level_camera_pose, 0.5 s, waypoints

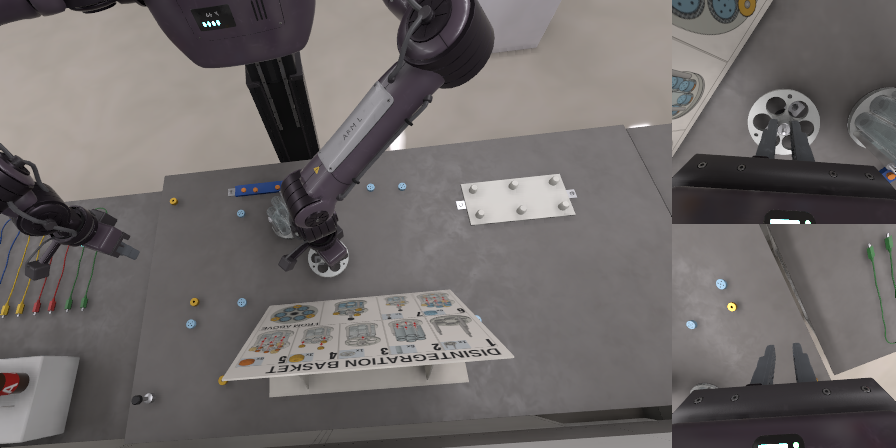R -500 634 226, 0 100 0, -95 0 31, 23. L -85 753 245, 0 100 0, -63 0 77, 17. Base. Camera 790, -8 92 39, 100 9 0
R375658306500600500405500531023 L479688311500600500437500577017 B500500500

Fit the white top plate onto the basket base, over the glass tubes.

L479684311500600500437500577011
